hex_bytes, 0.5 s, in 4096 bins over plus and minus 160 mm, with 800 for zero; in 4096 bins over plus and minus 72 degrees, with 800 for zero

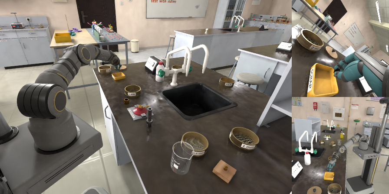R -204 429 1106, 4 94 33, 13 -33 93, 0, tips 13 33 104, 21 48 106, 5 43 105. Camera 503, 1 52 85, 100 -2 0

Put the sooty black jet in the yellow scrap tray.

8058038137FB7FE801FFF800800800800800800800800800
